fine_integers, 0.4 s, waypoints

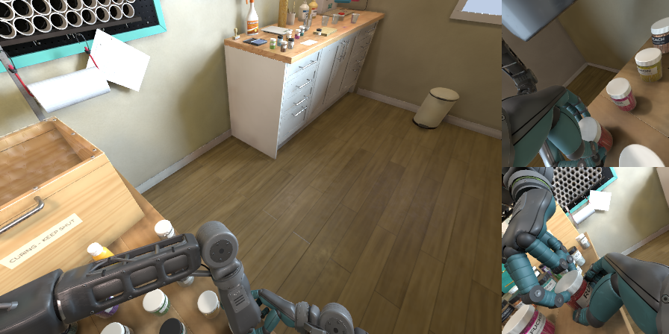R 337 -27 30, -16 91 -37, 98 17 -1, 40, tips 15 18 124, 23 74 125, 7 74 125, -10 43 56. L 336 -21 77, 1 0 -100, 97 26 1, 41, tips 15 -19 124, 24 -75 125, 6 -75 125, -10 -41 58. Base. Camera 238 -22 678, 67 -19 -71, -28 -96 0
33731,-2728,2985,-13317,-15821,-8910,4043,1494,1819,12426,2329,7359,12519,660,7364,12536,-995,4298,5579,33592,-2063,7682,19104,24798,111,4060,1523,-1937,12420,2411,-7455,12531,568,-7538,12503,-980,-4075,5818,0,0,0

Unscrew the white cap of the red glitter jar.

33623,-2676,2983,-13836,-15499,-9261,2555,1777,5714,11080,2130,5250,11929,518,5347,11723,-994,4307,5582,33689,-2124,7582,7010,30521,28,2575,1563,-3806,12066,2264,-6468,12382,582,-6583,12301,-980,-4199,5580,-9,-3,0
